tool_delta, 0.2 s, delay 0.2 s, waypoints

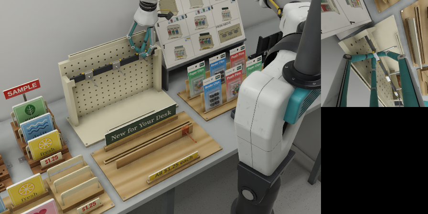R -72 824 1238, -15 98 13, -39 7 -92, 6, tips 0 -7 198, 13 8 199, -5 0 197. Base. Camera 1048, 0 66 75, 100 0 0

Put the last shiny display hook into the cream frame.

R499500500501500501496t500500500i500499500m500499500 B500500500
